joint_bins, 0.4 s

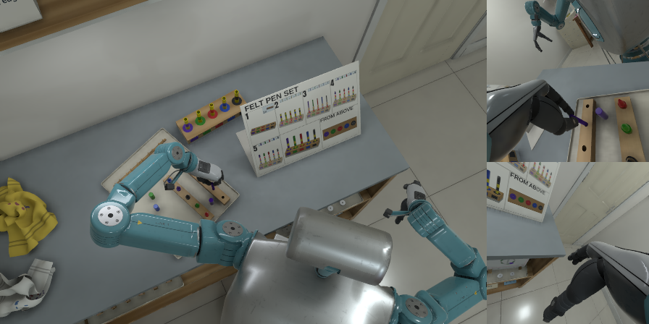R joints 67 43 -39 140 49 -114 64, 463 -193 137, 0 1 -100, 100 0 0, 96, tips 15 -12 123, 21 106 124, 4 106 125. L joints 66 118 -70 126 139 -55 -83, 305 392 85, 1 -5 -100, -34 94 -5, 0, tips 15 -35 124, 16 -55 125, 7 -44 73. Torso joints 179. Base. Camera -74 121 1384, 35 15 -93, 40 -92 0

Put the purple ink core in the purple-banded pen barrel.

128 128 128 128 128 128 128 255 128 128 128 128 128 128 128 128 128 134 136 152 124 138 107 142 0 128 128 128 128 128 128 128 128 126 128 128 128 128
